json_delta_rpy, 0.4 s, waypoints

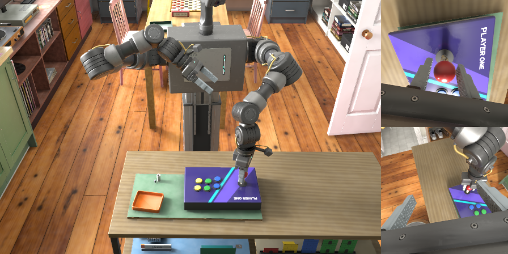R 413 -12 418, 30 75 -58, 95 -26 15, 110. L 603 101 108, 0 0 -100, 90 -43 0, 43. Base. Camera 1668 -172 1149, -80 5 -60, 6 100 0

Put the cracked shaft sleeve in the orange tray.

{"right": {"position": {"x": -0.2, "y": 0.2, "z": 0.3}}, "left": {"position": {"x": 0.4, "y": 0.1, "z": 0.5}, "rotation": {"roll": 0.0, "pitch": 0.0, "yaw": 6.1}, "grip": 0.00}}
